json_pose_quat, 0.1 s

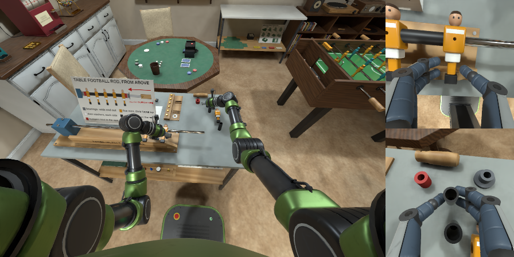R 837 -61 829, 68 18 -71, 25 -97 0, 14, tips 0 -15 145, 12 16 147, -12 17 147. L 498 202 879, 31 -3 -95, -1 -100 3, 33, tips 0 26 145, 12 -24 147, -12 -24 147. Base. Camera 106 5 1543, 57 4 -82, 6 -100 0
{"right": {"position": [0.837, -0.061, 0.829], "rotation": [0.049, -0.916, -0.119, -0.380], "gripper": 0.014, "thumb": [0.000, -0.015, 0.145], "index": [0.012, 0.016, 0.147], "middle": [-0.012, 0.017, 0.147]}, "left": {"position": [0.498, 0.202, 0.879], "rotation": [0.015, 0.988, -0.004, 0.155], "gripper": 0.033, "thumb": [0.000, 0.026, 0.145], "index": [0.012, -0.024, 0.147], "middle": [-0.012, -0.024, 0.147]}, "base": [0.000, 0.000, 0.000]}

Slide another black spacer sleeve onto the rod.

{"right": {"position": [0.834, -0.060, 0.851], "rotation": [0.061, -0.913, -0.104, -0.389], "gripper": 0.000, "thumb": [0.000, 0.000, 0.138], "index": [0.012, 0.003, 0.142], "middle": [-0.012, 0.003, 0.142]}, "left": {"position": [0.502, 0.201, 0.895], "rotation": [0.013, 0.987, -0.005, 0.159], "gripper": 0.034, "middle": [-0.012, -0.026, 0.146]}}
